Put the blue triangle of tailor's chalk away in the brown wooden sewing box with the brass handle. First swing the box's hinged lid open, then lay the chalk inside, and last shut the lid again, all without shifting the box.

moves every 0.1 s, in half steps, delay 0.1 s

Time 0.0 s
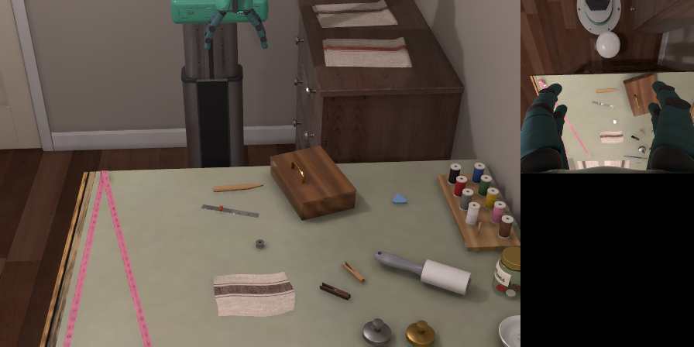C535 R482701685500600500600500505126t518426647i518574647m482574647r482426647e468591742

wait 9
R502500498t500501500i500499500m500499500r500501500
R512504486502494498500t500512500i500488500m500488500r500512500
R524510470506488497500
R541522450506486497500t500510499i500490499m500490499r500510499
R555530433506486497500t500506499i500490499m500490499r500510499
R564534424503488495500t500506500i500489500m500489500r500511500
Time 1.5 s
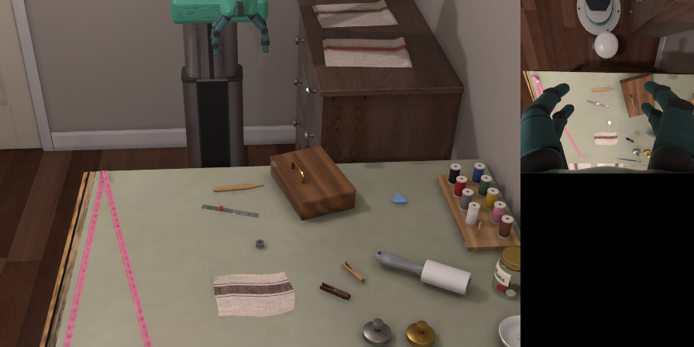C535 R487702679501600503599498511107t518438647i518561647m482561647r482439647e471595736

R568536422501488496500t500506500i500488500m500488500r500512500
R568536422501490496500t500506501i500488498m500488498r500512498
R566536422499490496500t500507500i500488493m500488493r500512493
R566536422499490496500t500508500i500487487m500487487r500513487
R564538422497488496500t500509498i500488487m500488487r500512487
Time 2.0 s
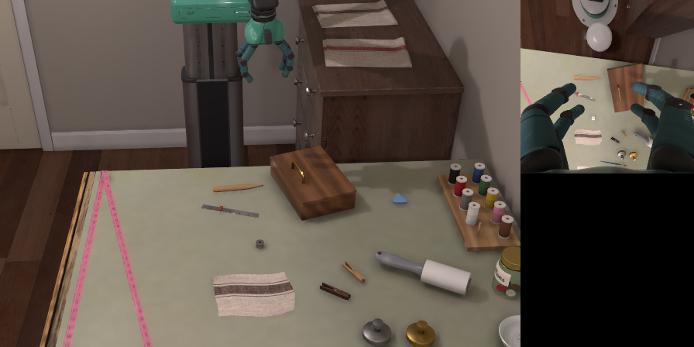C535 R503711659504600506598495521078t518448647i518542644m482542644r482458644e480612718

R564538424497488494500t500509494i500491491m500491491r500509491
R559534429497488494500t500509491i500497496m500497496r500503496
R545528445495488495500t500511487i500498499m500498499r500502499
R531520463493488495500t500511491
R518510481t500509500i500489497m500489497r500511497
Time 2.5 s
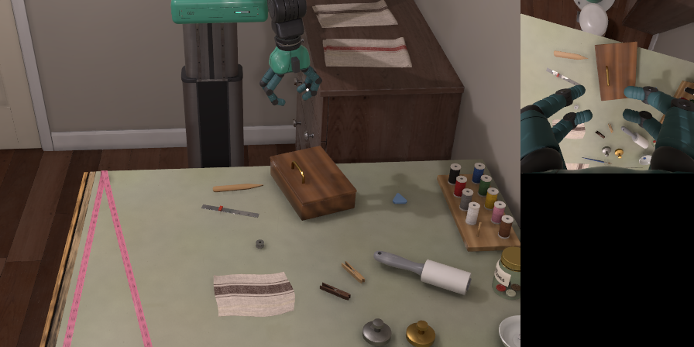C535 R518720641507600505595492531049t518465637i518530631m482530631r482470631e488634705

Rt500495505i500499500m500499500r500501500
Rt500497499
Rt500501494
hold
R500502500t500504498i500492497m500492497r500508497
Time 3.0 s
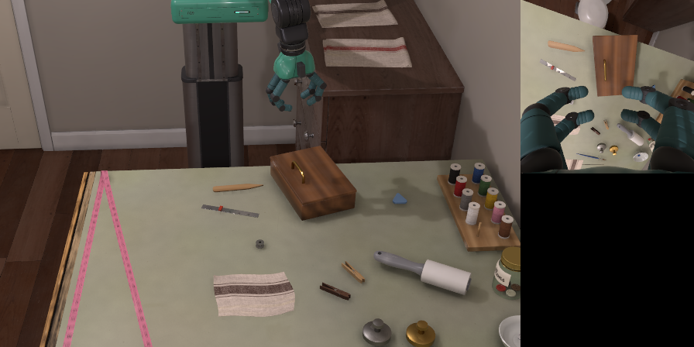C535 R520722639508600503593491535043t518469633i518527631m482527631r482473631e489637704

R500512500t500511496i500481491m500481491r500519491e500512500
R500524500t500501500i500502501m500502501r500498501e500526500
R500538500e500540500
R500546498e500546498
R500558500i500505501m500505501r500495501e499552496
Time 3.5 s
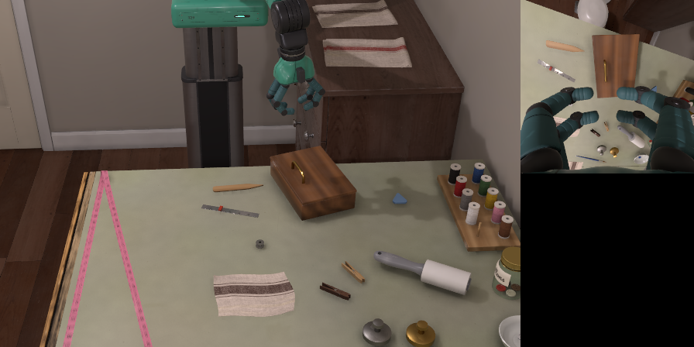C535 R520726639508600503593491534033t518474630i518523630m482523630r482477630e489641704

R500556500t500499500e500550498
R500550500e500548500
R500546500e500546500
R500546500e500546500
R500546500e500546500
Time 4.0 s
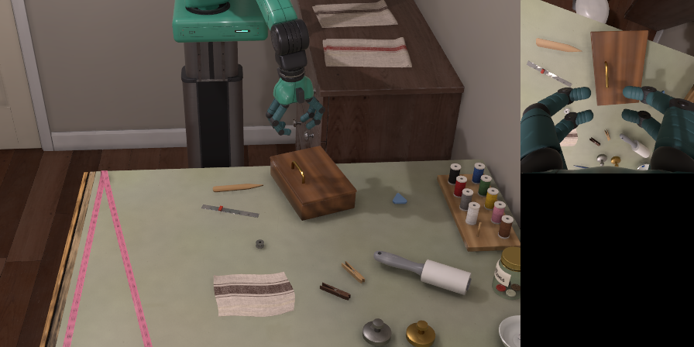C535 R520740639508600503593491534040t518472631i518528631m482528631r482472631e489654704

R500544500e500546500
R500546500e500546500
R500544500e500546500
R500544500e500546500
R500546500e500548500
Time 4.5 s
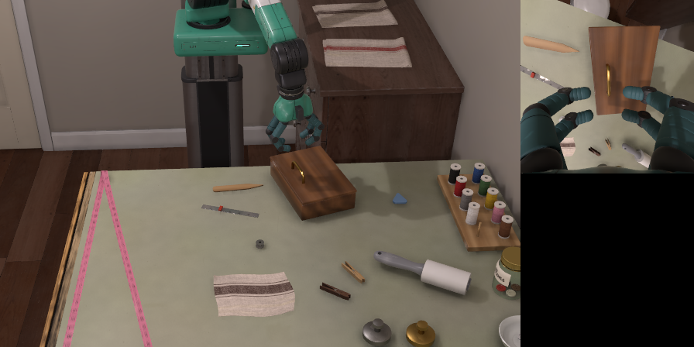C535 R520751639508600503593491534040t518472631i518528631m482528631r482472631e489666704

R500546500e500548500
R500540500e500544500
R500528500e498534502
R500514500
hold
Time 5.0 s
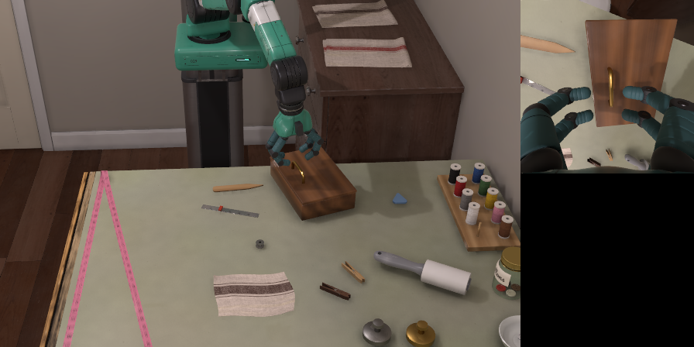C535 R520762639508600503593491534040t518472631i518528631m482528631r482472631e489677704

hold
hold
hold
hold
R500518500
R500534500
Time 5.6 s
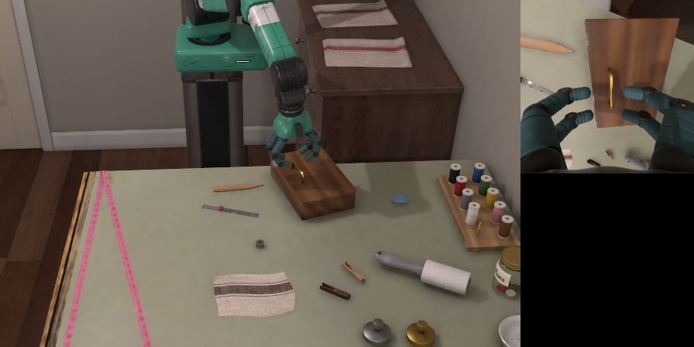C535 R520762639508600503593491534040t518472631i518528631m482528631r482472631e489678704

R500544500
R498538500
R498532500
R496526499
R493522497
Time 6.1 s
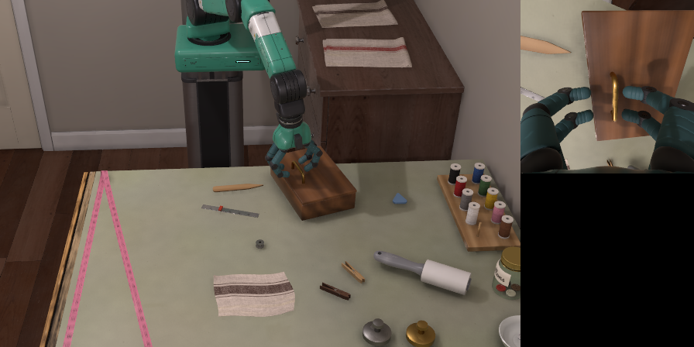C535 R520771639508600503593491535040t518472631i518528631m482528631r482472631e490681703

R492518497
R489514495
R487510496
R485506494502498498500
R487502496501498496500
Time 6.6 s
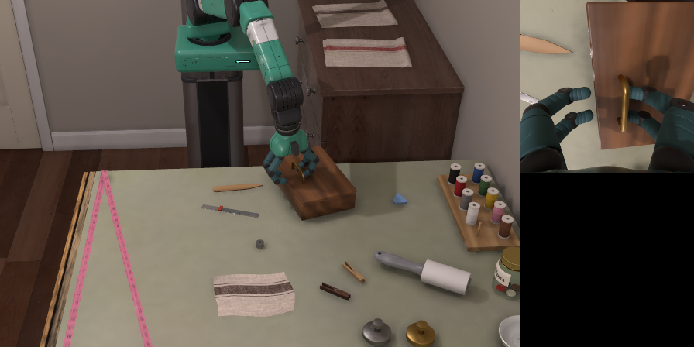C535 R518775638508600503593491534040t518472631i518528631m482528631r482472631e489684701

R492496497503500492500
R500490500506500485500
R506484501507500481500
R508482503509500478500
R511480505509500477500
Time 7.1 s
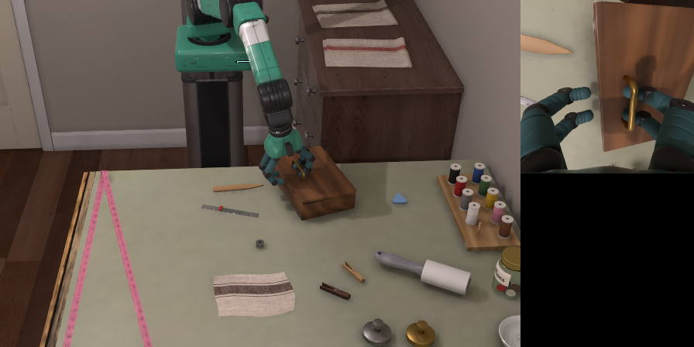C535 R517774637518598507592481535040t518472631i518528631m482528631r482472631e485684700

R513482504508500475500
R513484504509500477500
R515484506509500477500
R517486506509500478500
R517486508508500483500
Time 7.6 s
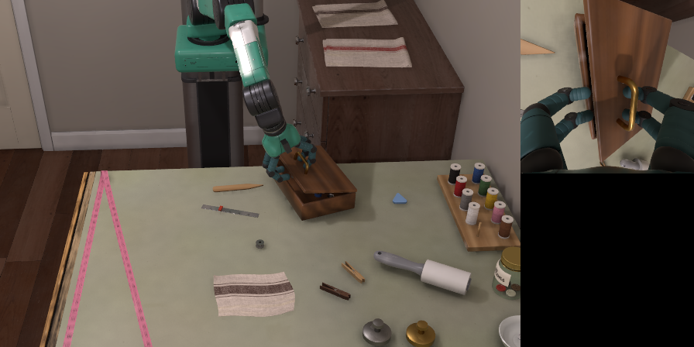C535 R521770639537592514586461533041t518472631i518528631m482529631r482472631e480684699

R517484508506500487500
R517482508505500489500
R517482506504500487500
R517480506504500487500
R519476507504500487500
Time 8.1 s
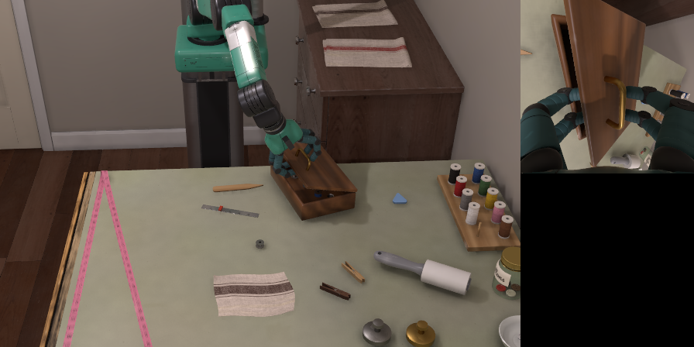C535 R525766641548586518581449530041t518472631i518528631m482528631r482471631e479685698

R522474509504500487500
R522468509504500487500
R523462509506500487500
R528456510505500489500
R532456514505500491500
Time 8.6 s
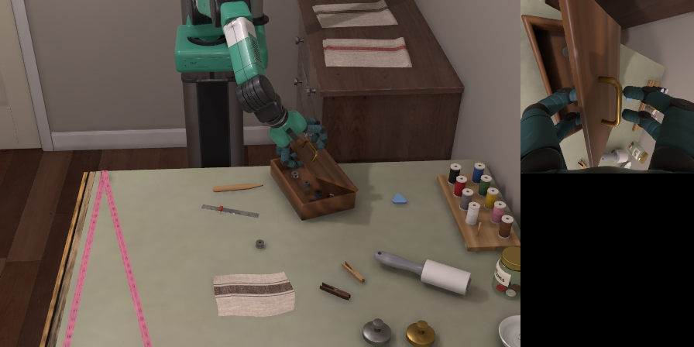C535 R531758643557579521574439528041t518471631i518528631m482528631r482471631e479683699

R539456517503500493500r500501500
R545458518503500493500
R551462519501500494500
R553466521501500496500
R554474523
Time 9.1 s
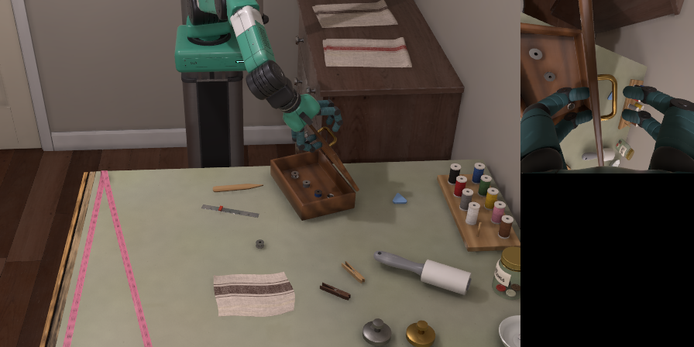C535 R542747647562575523570434526041t518471631i518528631m482528631r482472631e482678702

R553482521
R547488518
R536492513
R519496507
R507500503
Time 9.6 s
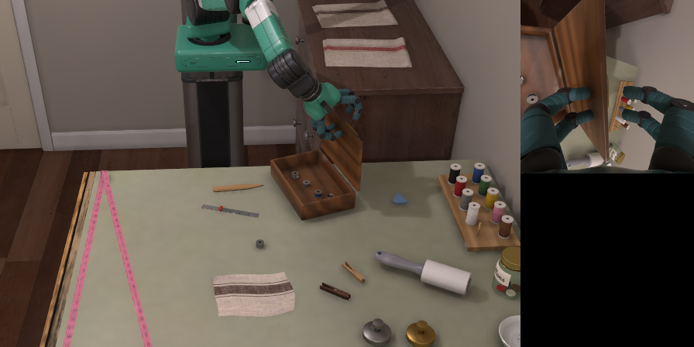C535 R554742651562575523570433526041t518472631i518528631m482528631r482472631e489676705

hold
hold
R500500500
R493490497t500497500i500503500m500503500r500496500
R481472493
R474460490500504500500r500497500
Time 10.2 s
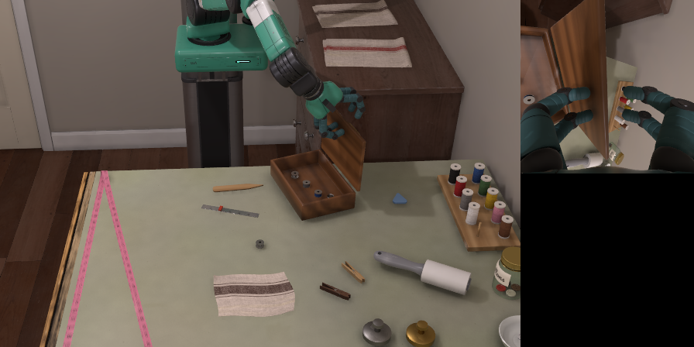C535 R554741651562574524570433526044t518470631i518530631m482530631r482470631e489676705

R477464491503510504500
R487474494507518507500
R495480497510528511500
R501482496510534513500
R506480497510538513500
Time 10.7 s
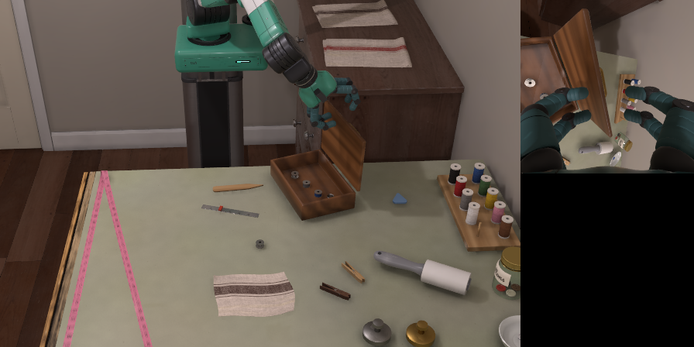C535 R550734649562577518576436512046t518469631i518531631m482531631r482469631e486670707

R510482497510538511500
R514484496509538509500
R518486495509538509500
R521488495509538509500
R523490495509538507500
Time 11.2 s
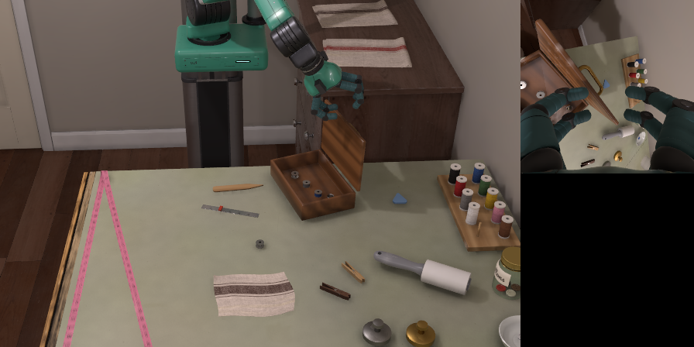C535 R553730648558581504580444479046t518469631i518531631m482531631r482469631e488663713

R525492494509538505500
R525494492509538505500
R529496490508538503500
R531498490506540501500
R531502490506540501500
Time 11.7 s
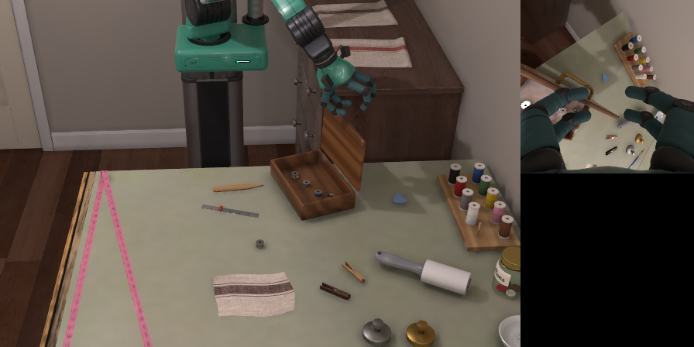C535 R560728645554584492570450449046t518469631i518531631m482531631r482469631e492660716

R531504490508540501500
R533508487508540499500
R532510485508538497500
R533514487508538497500
R530518486508540497500
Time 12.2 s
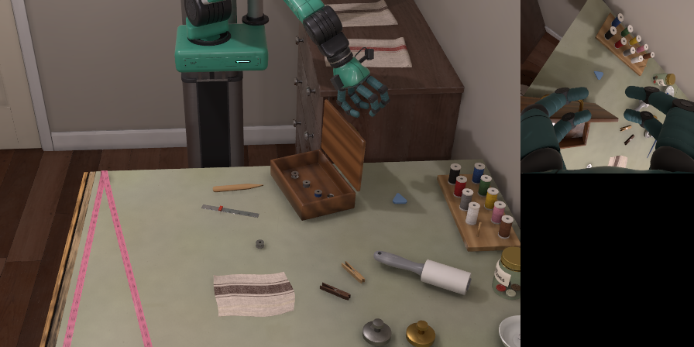C535 R567730642550584480548454425046t518469631i518531631m482531631r482469631e498662718

R530520486505540495500
R530520486505538493500
R528524484505538493500
R522520487505532493500
R511510494
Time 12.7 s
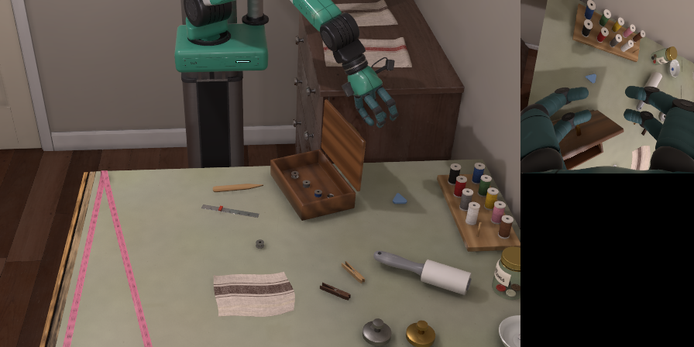C535 R575735638545583468517457411046t518469631i518531631m482531631r482469631e504667719

hold
hold
hold
R511512494502516498500
R520526487505530493500
R526536484507538491500
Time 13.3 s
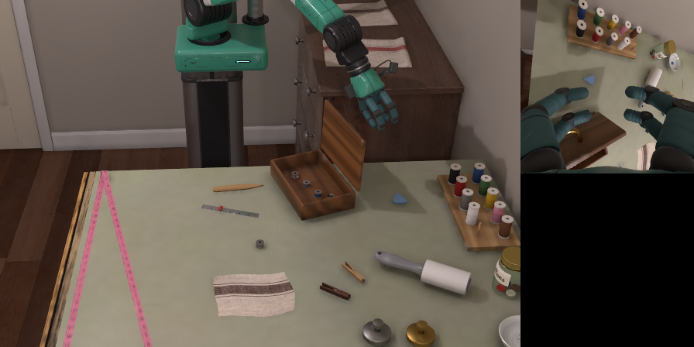C535 R576736637544583465509458410046t518469631i518531631m482531631r482469631e506668719

R524536482506538489500
R524534482504538487500
R522538485504538487500
R520542485504538487500
R518542487504538485500
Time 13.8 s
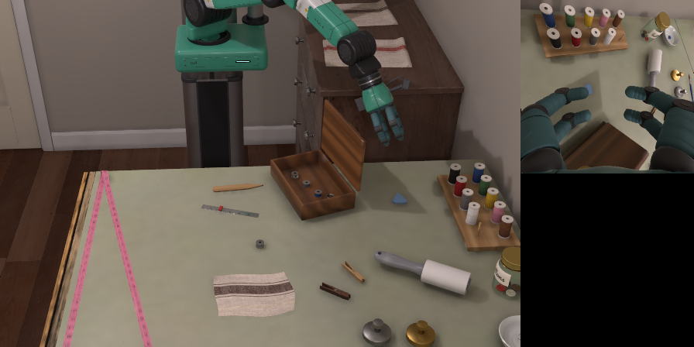C535 R582745632539581456475463410046t518469631i518531631m482531631r482469631e512677717

R520542487504538485500
R518542487504538485500
R516544488504538483500
R515542490504536483500
R513544492504536483500
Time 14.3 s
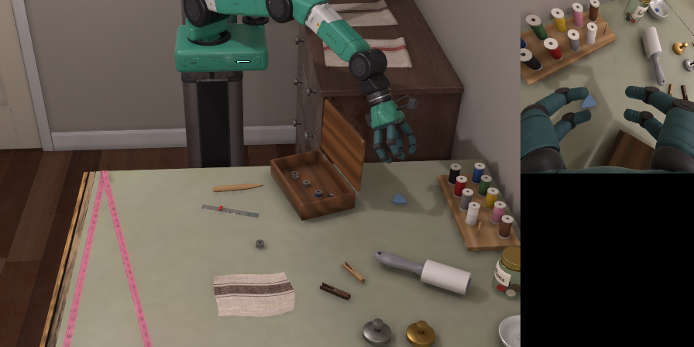C535 R586756628533578447443472423046t518469631i518531631m482531631r482469631e518688717

R511544492501536482500
R509542495501536482500
R512540496503534479500
R510542497503536479500
R505540495503534479500
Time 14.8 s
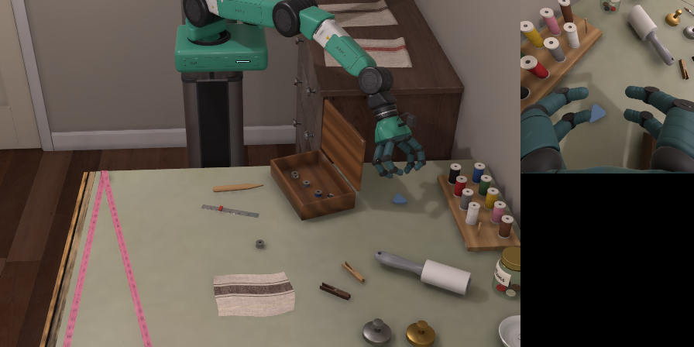C535 R589767627528575440419485444046t518469631i518531631m482531631r482469631e523698717

R504534497501532482500
R504528499502528484500
R504520501500518488500
R500510500499508494500
R498502500500504498500
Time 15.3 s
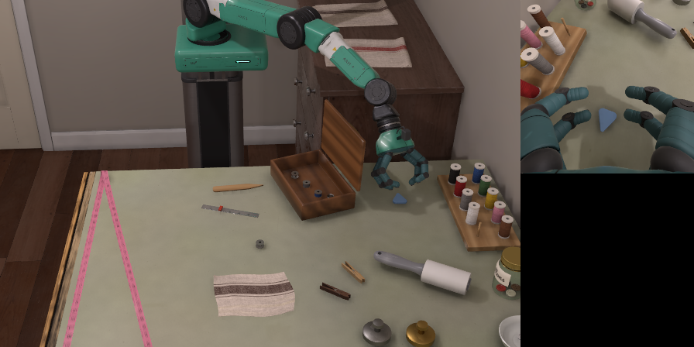C535 R590775626523572435406499466046t518469631i518531631m482531631r482469631e525706718

hold
hold
hold
R500516500
R498532502
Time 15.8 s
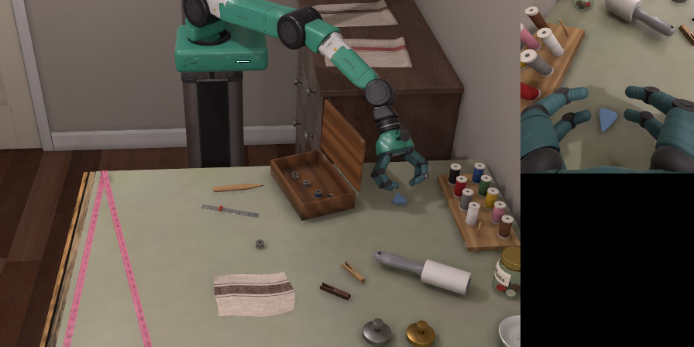C535 R590775626522572434405500468046t518469631i518531631m482531631r482469631e526706718

R499540504
R498536502
R500530502
R500524500
R500516500
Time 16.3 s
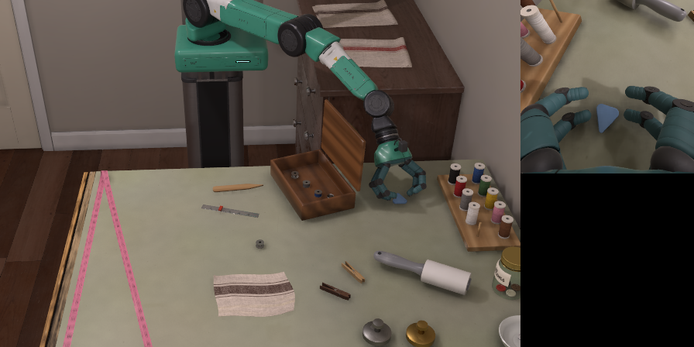C535 R590784627522572434405500468046t518469631i518531631m482531631r482469631e526712718

R500514500
R500510500
hold
hold
Rt500511500i500489500m500489500r500511500
hold
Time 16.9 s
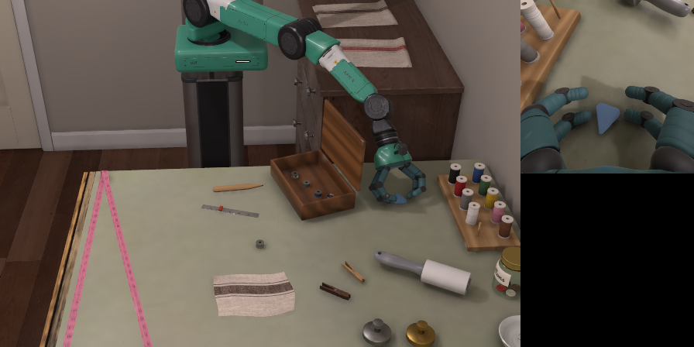C535 R590786627523572434405500468046t518469631i518531631m482531630r482469630e526714718

Rt500505500i500495500m500493500r500507500
Rt500501500i500496500
Rm500501500r500499500
Rt500501500
Rt500498500m500498500r500502500
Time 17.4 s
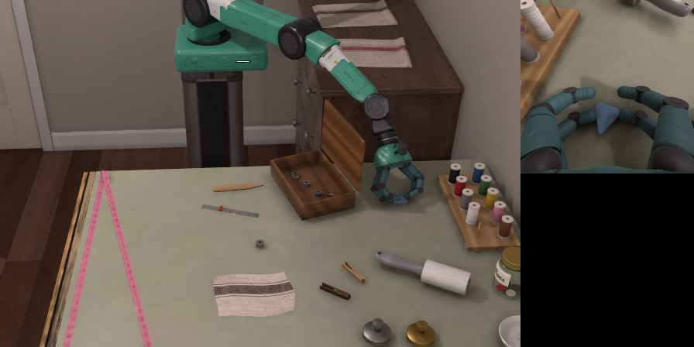C535 R590786627522572434405500468026t518478631i518520631m482524630r482476630e526714718

Rt500500499i500496498m500495499r500505499
Rt500501498i500495497m500494498r500506498
Rt500503499i500495498m500493498r500507498
hold
hold
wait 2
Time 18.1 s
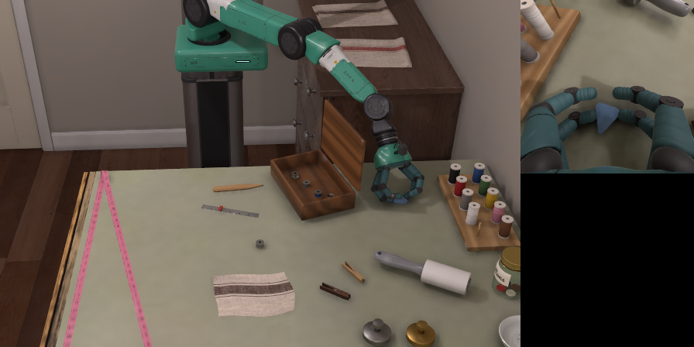C535 R590786627523572434405500468018t518480629i518514628m482523630r482477630e526714718

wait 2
R500500498
R500496498
R500490500
R500482500
R500476500
R500476500
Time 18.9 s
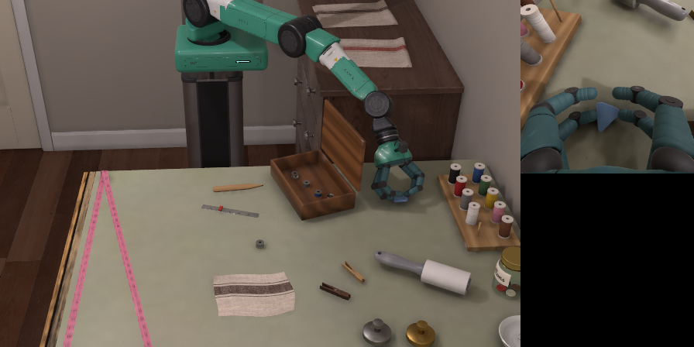C535 R590784627522572434405500468018t518480629i518514628m482522631r482478631e526713718

R500474500
R500478500
R500486500
R500494500
hold
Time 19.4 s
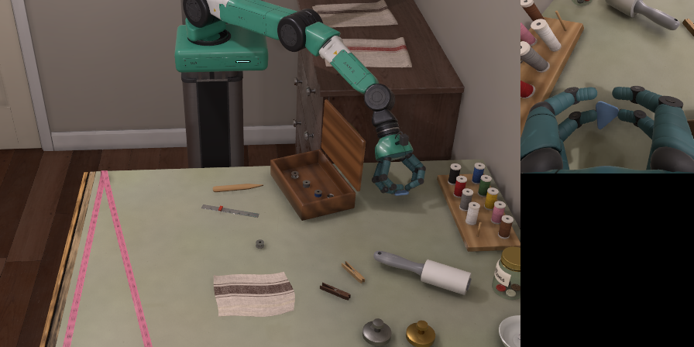C535 R590779627522572434405500468018t518480629i518514628m482522631r482478631e526708718

hold
hold
R498472502505490507500
R495444509508478515500
R490414516511472519500
R485406522513470518500
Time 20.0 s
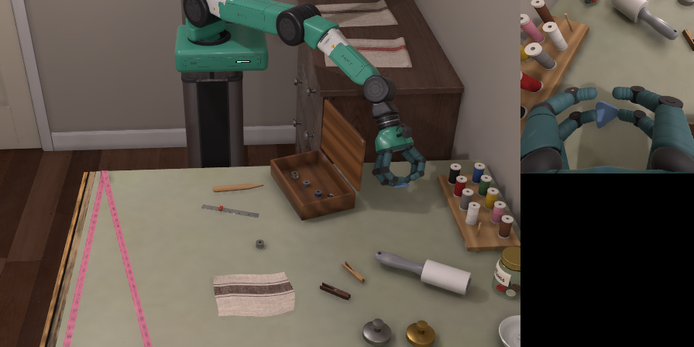C535 R589772628524576439409495459018t518480629i518514628m482522631r482478631e525704718

R479396523512468516500
R471400522512468516500
R462400520512468514500
R456404518512468514500
R443408514512466512500
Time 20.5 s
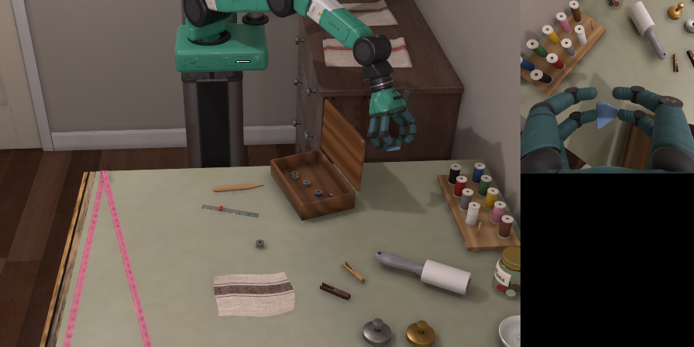C535 R583746634527585454425489435018t518480629i518514628m482522631r482478631e518683719

R435420509512464512500
R426434503512464510500
R421452499509462509500
R417474496509462509500
R416494492509460507500
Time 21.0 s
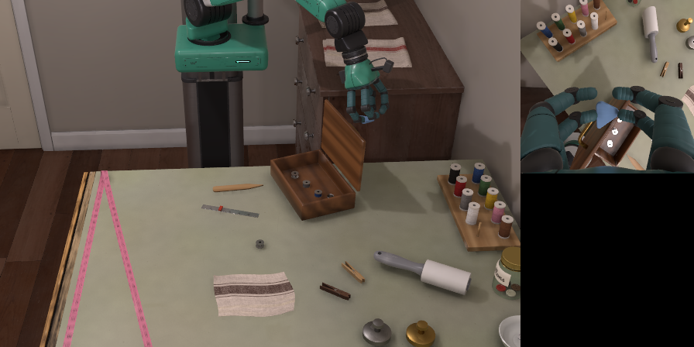C535 R565729636531591471450489414018t518480629i518514628m482522631r482478631e505669717

R415518488509460505500
R416538490508460503500
R422560493508460503500
R430576494508462501500
R439590497506462499500
